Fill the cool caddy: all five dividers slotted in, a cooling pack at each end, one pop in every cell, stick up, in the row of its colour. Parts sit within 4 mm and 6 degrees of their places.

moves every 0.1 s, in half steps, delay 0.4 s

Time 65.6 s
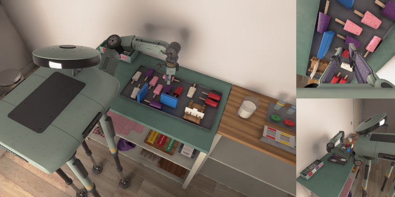C552 R538744469499600501504499600018e454700503

R583498409500526498500e595506431
R583502409500526498500e589510425
R575508419500522498500e575512429
R555520439500516498500e555516447
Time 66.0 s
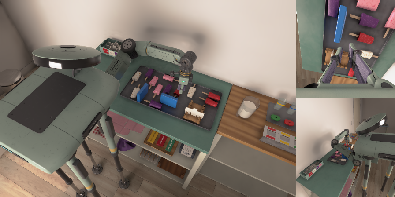C552 R556743449499600500523500597018e476699493

R534530462500510498500e532520472
R516530486e514516492
R506522498498502498500e502508504
hold
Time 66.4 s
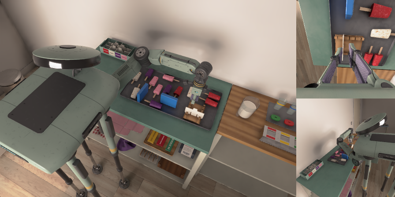C552 R574744429499600501541500591018e498702475

R500504502500500500500
hold
hold
R500508500500500500496
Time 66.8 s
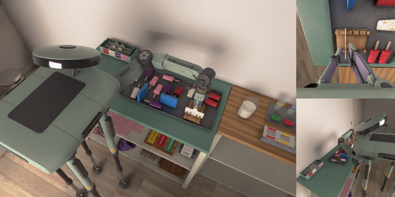C552 R576749427500600500543500590018e500704474

R500518500
R500526500
R500528500
R500524502
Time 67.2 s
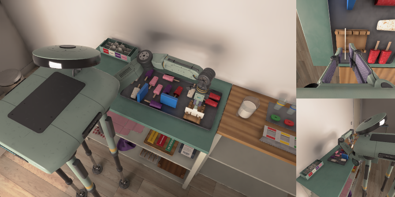C552 R576750427500600500543500590018e500704474

R500514502
R500506500
hold
R500500500498500500486
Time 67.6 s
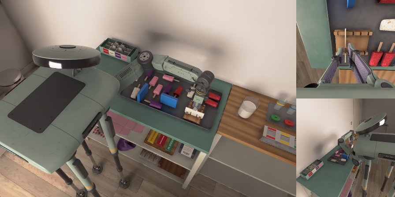C552 R576755427500600500543500590014e501707475

hold
R500500500500500500500
hold
hold
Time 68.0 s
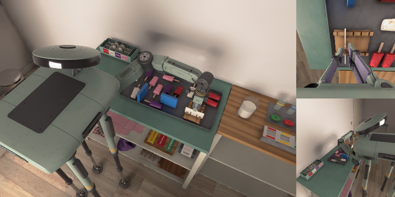C552 R576756427500600500543500590014e501708476

hold
hold
hold
R500486500
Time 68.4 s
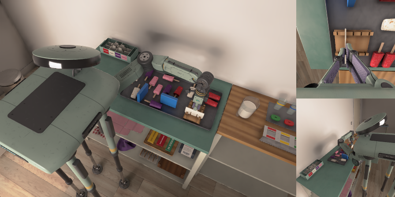C552 R576756427500600500543500590002e501708476

R500466502
R498434504e494466488
R492412512500496500500e486454488
R470412536500488500500e466454512
R447430563500480500500e445464541
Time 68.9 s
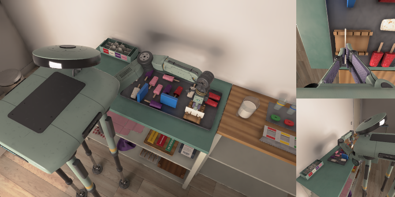C552 R576754428500600500543500590002e501707476

R431458585500474500500e427474563
R425482595500472502500e415486569
R423494599500470502500e409494569
R419498601500470502500e405494563
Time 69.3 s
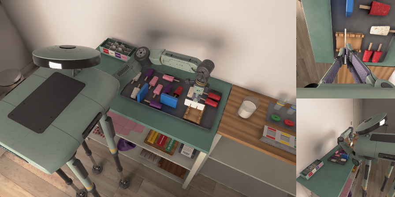C552 R570735435501600500535500594002e493697478

R417498603500470502500e399496557
R419500601500470502500e401500549
R419500601500468502500e401502541
R419500599500468502500e404504533
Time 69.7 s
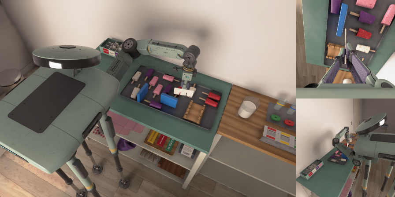C552 R553733456501600500514500599002e474695493

R421498599500470502500e406506525
R419498601500470502500e406506519
R421498599500470502500e410506513
R421498599500470502500e416508509
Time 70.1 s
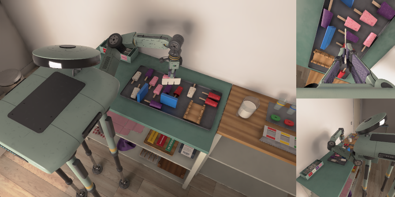C552 R536732477501600500492500600002e452695502

R419498601502468500500e418510505
R423498599502470500500e426508499
R421498601500470502500e432506495
R421498597500470502500e440506493
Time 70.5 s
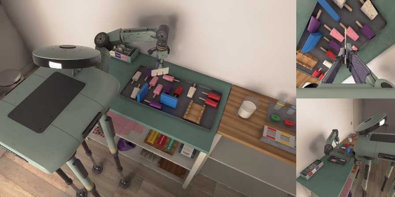C552 R518732499500600499469501595002e432697505

R421498599502470500500e446506493
R421498601502470500500e452506491
R421498599500470500500e462504492
R421498599500470502500e470504494
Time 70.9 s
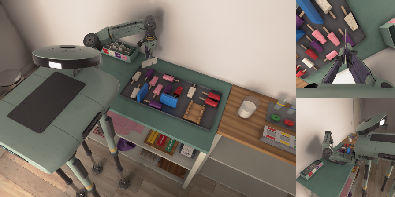C552 R504731517500600499451501587002e420698505

R419496601502470502500e478504496
R423498599502470502500e486504496
R421498599502470500500e494502500
R423500597502470500500e504502502
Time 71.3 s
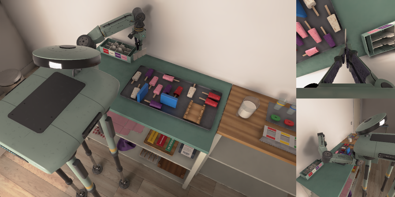C552 R486731539500600499433501574002e410700503

R431510587502472500500e510506506
R443524575502478502500e510512508
R465540548502486502500
R486548522
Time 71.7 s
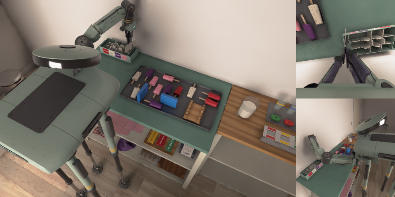C552 R467730562500600499416501555002e407701503

R498542506
R502526500
R502512498
hold
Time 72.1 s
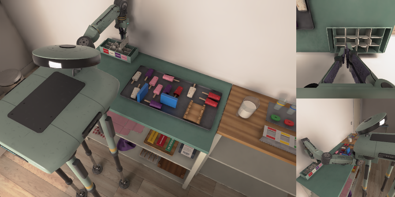C552 R458738573500600499410500545002e407705505

hold
hold
R502504500
R500508500
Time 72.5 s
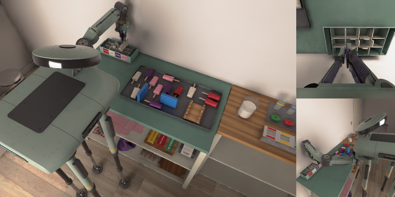C552 R458741573500600500411500545002e406707505

R500512500
R500510500
hold
hold
hold
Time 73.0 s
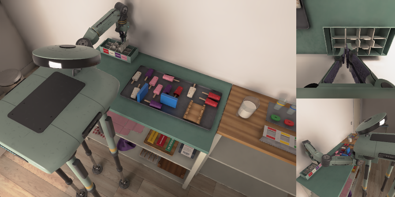C552 R458742573500600500411500545002e405707505

R500506500502498500500
R500516500
R500532500
R500546502e490516502
R500554502
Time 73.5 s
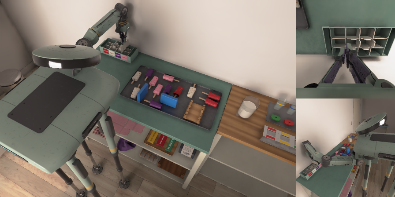C552 R458744573500600500410500544002e405708505

R498548500500500500500
R500536500
R500524500
R500510500
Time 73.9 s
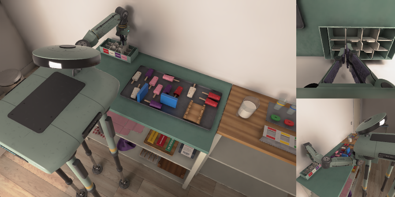C552 R458751573500600500410499544002e403711505

hold
hold
R500502500500500500510
hold
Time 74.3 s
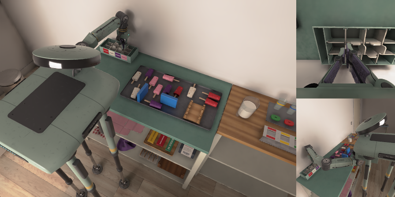C552 R458758573500600501410499544002e401715505

hold
hold
hold
R496502502500500500493
hold
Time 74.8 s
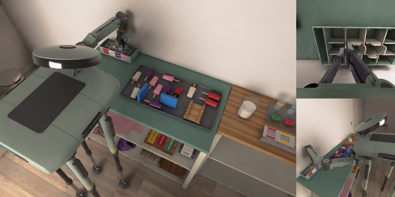C552 R458758573500600501410500544008e401715505

hold
hold
hold
R500486500
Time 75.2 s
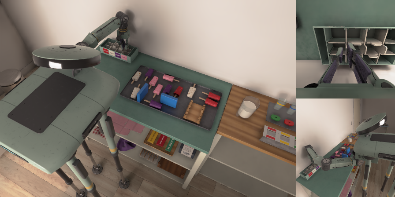C552 R458758573500600501410500544013e401715505

R502470498500500502534
R510450486500504500500
R520442468500512500500e504466492
R539454440500522500500e494470488
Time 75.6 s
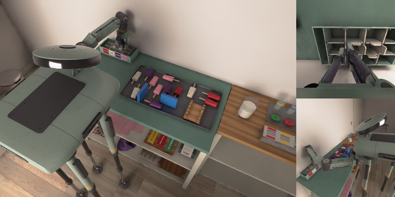C552 R458758573500600501410500544006e400715505

R555476415500532500500e488482490
R565488401498536500500e490492494
R567490395498538500500e498494498
R567492395498538500500e506494500
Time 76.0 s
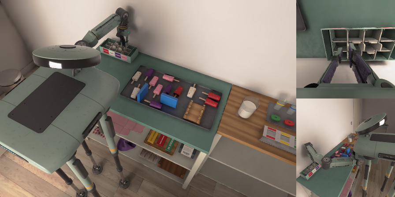C552 R460749570500600501412499548021e402710504

R567492393498540500500e512494502
R567492395498540500500e522494506
R569492395498540500500e530494508
R569492397498538500500e538492510
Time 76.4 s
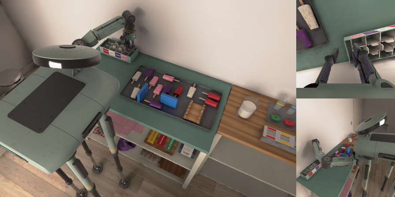C552 R475745547500600501429499571040e400707503

R569490393498538500500e546492513
R567490397498538500500e552494513
R569492395498538500500e560490511
R569492395498538498500e568488509
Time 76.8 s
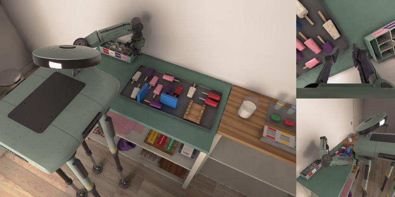C552 R489743525500600501453499588040e406705504

R567492397498538498500e572490507
R567492395498538500500e582488503
R567490395498538500500e590486497
R569490395500538500500e594486493
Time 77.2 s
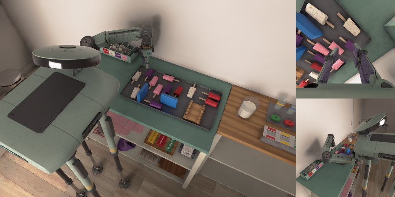C552 R504741503499600501479499598040e419703506

R567492395500538498500e596488487
R567492395498540498500e598488481
R565494399498538500500e598490475
R557506411498532500500e588496473
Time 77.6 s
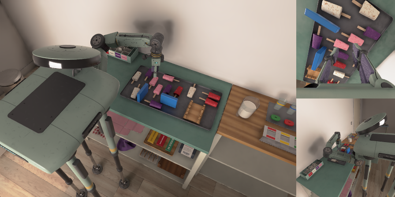C552 R518739480500600501507499600040e438699506

R547522429498526500500
R529538456500516498500
R512546482500506498500
R502538498
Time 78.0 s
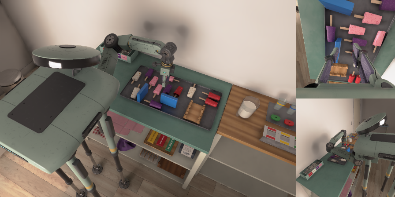C552 R533738458499600501535500594040e458697501

R500524502
hold
R500504500
R500500500
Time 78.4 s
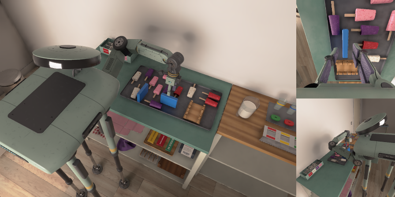C552 R538746450500600501544500590040e465701500

hold
R500502500
R498512500500502500500
R496524500498502500492e494506506
R498534502
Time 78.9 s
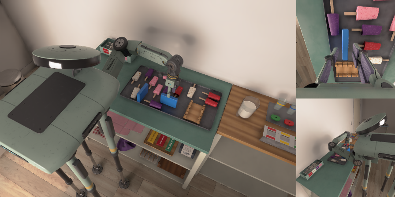C552 R538748450500600500544500590040e465702501

R500538502500500500500
R500532500
R500520500
R500508500
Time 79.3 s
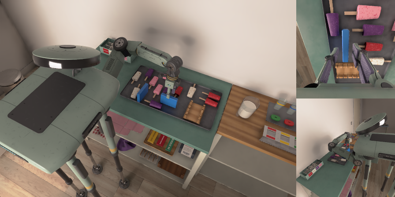C552 R537751450500600500544500590037e464703501

R500502500
hold
R500500500500500500481
hold
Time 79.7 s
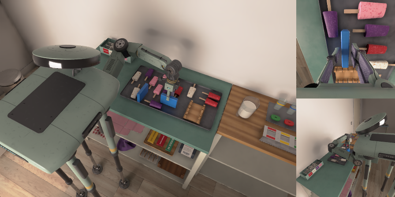C552 R537757450500600500544500590032e464706503

hold
hold
hold
hold
hold
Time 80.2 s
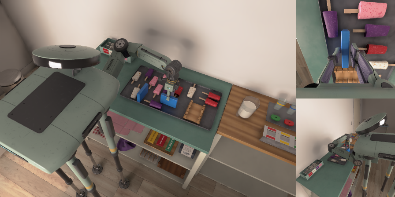C552 R537757450500600500544500590026e464706503

R500500500500500500492
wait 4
R498486502
R496470508500502500500
R486452528500512500500
R471444552500522500500e454490511
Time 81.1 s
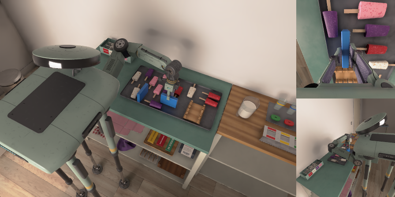C552 R537757450500600500544500590020e464706503

R455452579500530500500e432502521
R445464599500538500500e422518527
R441476609500542500500e412518525
R441486609500542502500e408502515
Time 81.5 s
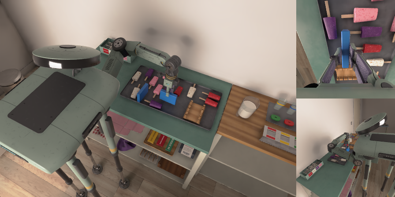C552 R535750454500600500550500587020e462705503

R439488611502544502500e408494507
R439488611502544500500e412490499
R441488609500544500500e420494495
R441486609500544500500e428492491
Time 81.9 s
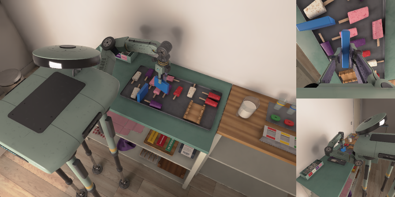C552 R524743475501600499572500570020e445707508

R441486609502544500500e438500493
R439486611502544500500e444492489
R439488611502544500500e454494489
R441488609502544500500e464500492
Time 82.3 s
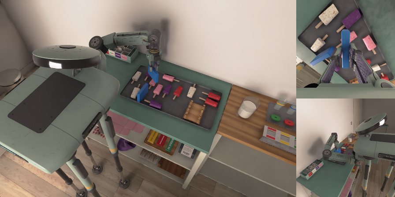C552 R511741499500600499590500543020e426706508

R441488611502544500500e472492490
R443488609502544500500e480492492
R441486609502544500500e492502500
R441488609502544500500e502508504
